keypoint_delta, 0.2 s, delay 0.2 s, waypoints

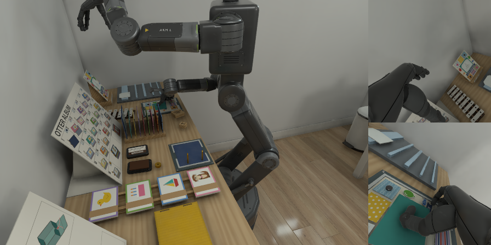R -140 620 1186, -9 98 20, -16 -21 96, 19, tips 63 25 95, 17 75 109, 7 43 74, -10 41 66, -22 39 60. L -388 152 1041, -1 100 5, 99 2 -17, 96, tips 15 12 123, 21 -106 124, 4 -106 125, -13 -107 122, -28 -104 102. Base. Camera 1419, -3 54 84, 100 5 0

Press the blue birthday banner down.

R503501501500498504502500496t500500501i500495499m500500500r500500500l500500500 L502500499498500502498498502 B500500500
